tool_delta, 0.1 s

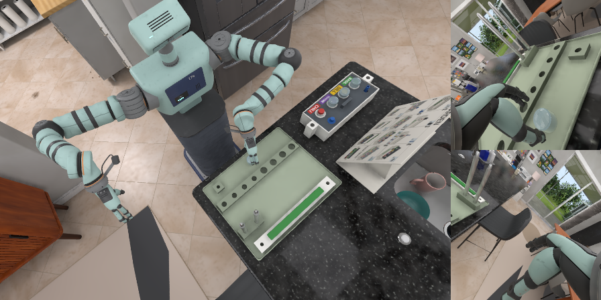R -437 715 150, 0 100 0, 44 0 -90, 81, tips 13 -10 103, 18 89 104, 3 90 105. L -8 921 393, 1 100 0, -33 0 94, 58, tips 12 -4 105, 20 -75 106, 5 -74 105. Base. Camera 1904, -12 90 42, 99 13 0

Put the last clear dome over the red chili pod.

R501500500 L503500501500500500501t500500500i500500500m500500500 B500500500
